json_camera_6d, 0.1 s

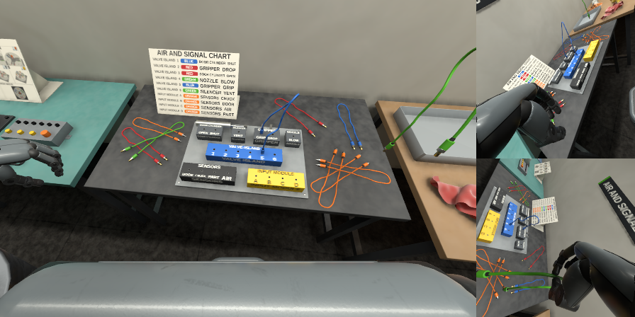R 503 -169 361, 25 29 92, -71 -59 38, 0, tips 18 36 107, 25 53 108, 6 45 64, -14 43 56. L -470 42 458, -1 55 84, -65 64 -42, 25, tips 17 -26 123, 25 -67 125, 6 -67 124, -14 -68 121. Base. Head 0 57. Camera 715, 0 -54 -84
{"right": {"position": [0.503, -0.169, 0.361], "rotation": [-0.660, 0.749, -0.064, -0.710, -0.594, 0.378], "gripper": 0.000, "thumb": [0.018, 0.036, 0.107], "index": [0.025, 0.053, 0.108], "middle": [0.006, 0.045, 0.064], "ring": [-0.014, 0.043, 0.056]}, "left": {"position": [-0.470, 0.042, 0.458], "rotation": [0.763, 0.543, -0.349, -0.646, 0.638, -0.419], "gripper": 0.025, "thumb": [0.017, -0.026, 0.123], "index": [0.025, -0.067, 0.125], "middle": [0.006, -0.067, 0.124], "ring": [-0.014, -0.068, 0.121]}, "base": [0.000, 0.000, 0.000], "head": [-0.001, 0.999]}

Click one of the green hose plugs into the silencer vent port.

{"right": {"position": [0.503, -0.169, 0.361], "rotation": [-0.660, 0.749, -0.064, -0.710, -0.594, 0.378], "gripper": 0.000, "thumb": [0.018, 0.042, 0.104], "index": [0.024, 0.047, 0.105], "middle": [0.006, 0.045, 0.063], "ring": [-0.013, 0.043, 0.056]}, "left": {"position": [-0.470, 0.042, 0.459], "rotation": [0.763, 0.543, -0.349, -0.646, 0.638, -0.419], "gripper": 0.025, "thumb": [0.016, -0.026, 0.123], "index": [0.025, -0.067, 0.125], "middle": [0.006, -0.067, 0.124], "ring": [-0.015, -0.067, 0.121]}, "base": [0.000, 0.000, 0.000], "head": [0.000, 0.999]}
